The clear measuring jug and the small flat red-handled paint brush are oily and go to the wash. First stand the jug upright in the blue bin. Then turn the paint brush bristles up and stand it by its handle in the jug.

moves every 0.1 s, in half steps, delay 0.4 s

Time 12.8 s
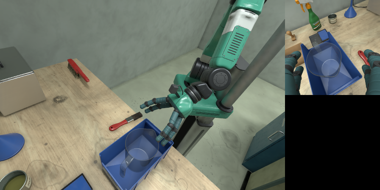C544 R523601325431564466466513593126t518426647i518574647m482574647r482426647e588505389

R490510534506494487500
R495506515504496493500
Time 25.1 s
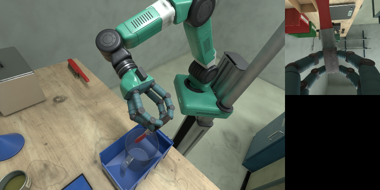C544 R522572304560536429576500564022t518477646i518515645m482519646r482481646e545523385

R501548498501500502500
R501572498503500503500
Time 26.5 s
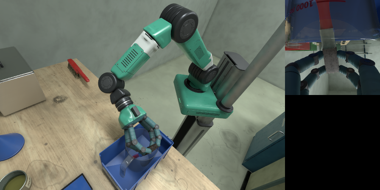C544 R522610304559539429577500564022t518477646i518515645m482519646r482481646e534535378

R500502500t500511496i500486494m500482493r500519492
Rt500504499i500495498m500494498r500507498
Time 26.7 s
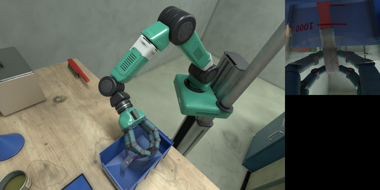C544 R522613304559539429577500564022t518477646i518515645m482519646r482481646e533537377

Rt500499500i500501500m500501500r500499500
Rt500497500i500503500m500503500r500497500
Rt500495500i500504500m500504500r500495500
R499500502
Rt500499500i500506500m500504500r500495500
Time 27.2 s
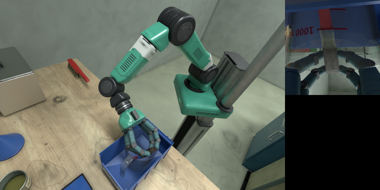C544 R522613304559539429577500564022t518477646i518515645m482519646r482481646e533538377

Ri500506501m500504500
Ri500506501r500497500
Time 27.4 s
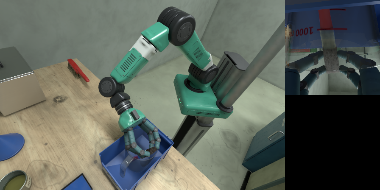C544 R522613304559539429577500564025t518476646i518517645m482521646r482480646e533538377

Rt500500501i500504501
hold
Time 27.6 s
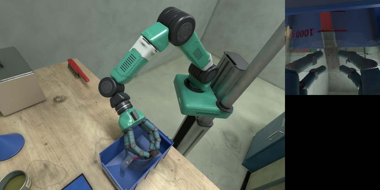C544 R522613304559539429577500564031t518473646i518519645m482523646r482477646e533538377

Ri500502500
hold
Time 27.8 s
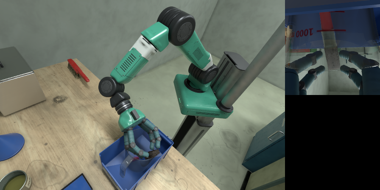C544 R522613304559539429577500564033t518472646i518521645m482525646r482475646e533538377

Ri500501500
R494488507t500488500i500512500m500512500r500488500
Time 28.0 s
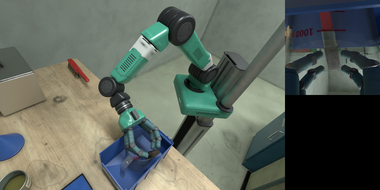C544 R522613304559539429577500564037t518473646i518526646m482527646r482473646e533538377

R483466522t500479500i500521500m500521500r500479500
R470442537
R460428549
R457422552
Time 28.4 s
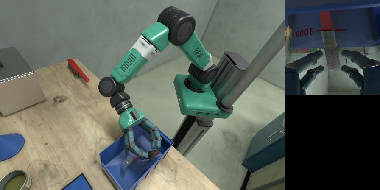C544 R522613304559539429577500564039t518473647i518527646m482527646r482473646e533538377

R455418551
R460424549
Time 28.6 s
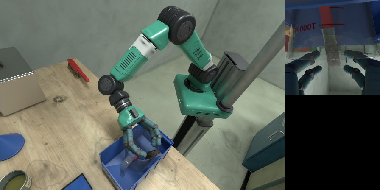C544 R520610306559539430577500564057t518463647i518536647m482536647r482464647e533536378

R466436542
R476456530
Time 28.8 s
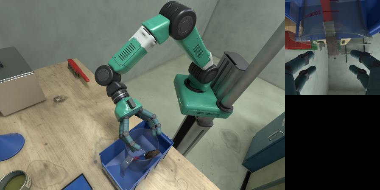C544 R517604310559539429577500564078t518453647i518546646m482546647r482454647e534534382

R487478515
hold
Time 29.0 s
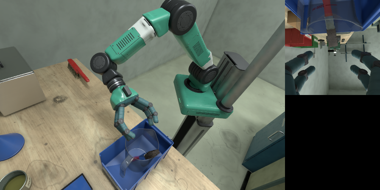C544 R512595316559539429577500564080t518452647i518548646m482547646r482453646e534531386

hold
hold
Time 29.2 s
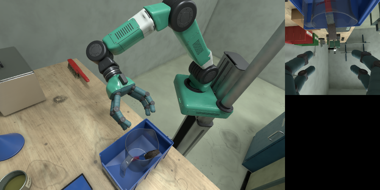C544 R509589320559539429577500564080t518452647i518548646m482548646r482452646e534530389

hold
hold
